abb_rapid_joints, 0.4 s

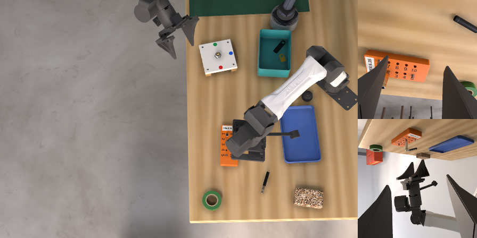R joints 17 11 86 55 38 -66, 414 -80 198, 5 83 -55, -99 -3 -14, 75. L joints 1 26 77 72 84 -44, 440 307 99, 9 -11 -99, 71 70 -1, 75. Camera 866 568 1627, -19 -31 -93, -75 65 -7
T_ROB_R: MoveAbsJ [16.8,10.9,86.2,55.4,38.4,-66.0], vmax, fine, tool0;
T_ROB_R: g_MoveTo 75.0;
T_ROB_L: MoveAbsJ [0.9,26.0,76.6,71.9,84.0,-44.0], vmax, fine, tool0;
T_ROB_L: g_MoveTo 75.0;

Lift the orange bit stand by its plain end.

T_ROB_L: MoveAbsJ [4.1,36.2,66.0,76.0,84.4,-80.1], vmax, fine, tool0;
